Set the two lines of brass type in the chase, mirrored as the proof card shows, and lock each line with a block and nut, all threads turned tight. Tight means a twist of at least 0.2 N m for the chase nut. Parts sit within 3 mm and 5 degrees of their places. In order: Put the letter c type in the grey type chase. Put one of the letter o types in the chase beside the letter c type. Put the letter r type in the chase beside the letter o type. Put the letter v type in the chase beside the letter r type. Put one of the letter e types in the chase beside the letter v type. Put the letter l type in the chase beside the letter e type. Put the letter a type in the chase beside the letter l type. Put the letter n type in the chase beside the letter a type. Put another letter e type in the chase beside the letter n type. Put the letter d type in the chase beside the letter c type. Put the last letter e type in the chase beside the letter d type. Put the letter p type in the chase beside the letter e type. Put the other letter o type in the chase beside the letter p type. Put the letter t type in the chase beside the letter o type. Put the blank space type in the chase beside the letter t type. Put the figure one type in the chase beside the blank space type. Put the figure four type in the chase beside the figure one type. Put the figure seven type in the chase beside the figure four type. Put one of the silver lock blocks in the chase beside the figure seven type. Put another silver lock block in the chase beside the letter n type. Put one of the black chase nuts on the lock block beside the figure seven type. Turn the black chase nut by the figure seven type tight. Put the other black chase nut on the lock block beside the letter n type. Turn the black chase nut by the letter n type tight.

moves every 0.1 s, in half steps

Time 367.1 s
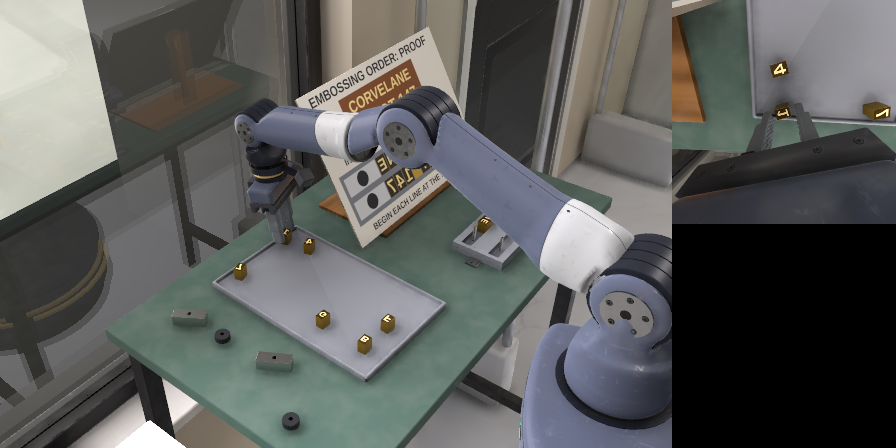C537 R474717525513599495465500406032e530632477

R502502500
hold
hold
R502496498
R502480498
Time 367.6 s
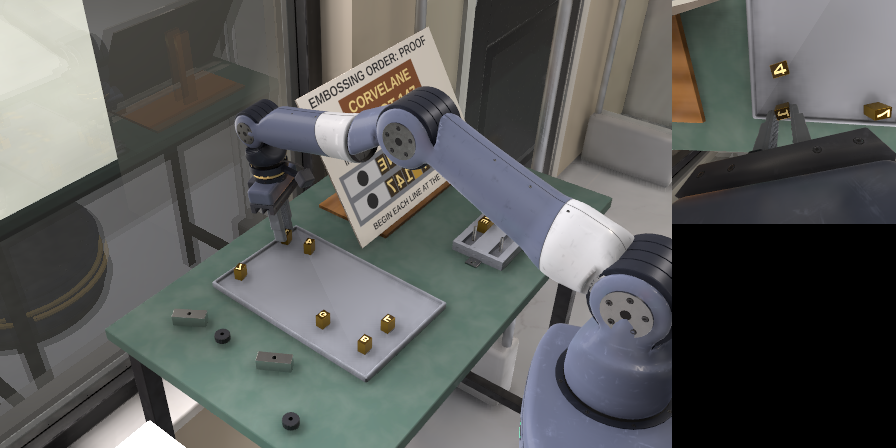C537 R474717525513599495465500406019e530632477

R502456494500500500495
R508432470500492500500
R519416445500482502500
R548416433500474502500
R578426432500466502500
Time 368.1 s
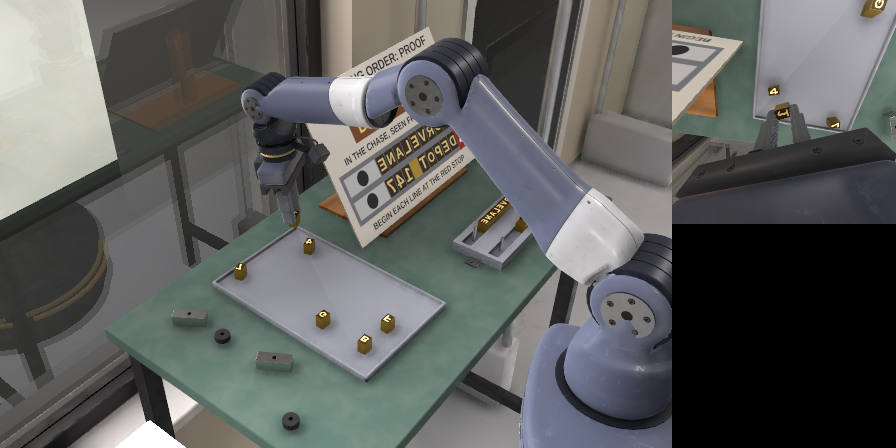C537 R482698513512599497480500402019e536611469

R604440440500462502500
R641460458500456500500
R673478480500450500500
R688492497500448500500
R690498509500448498500
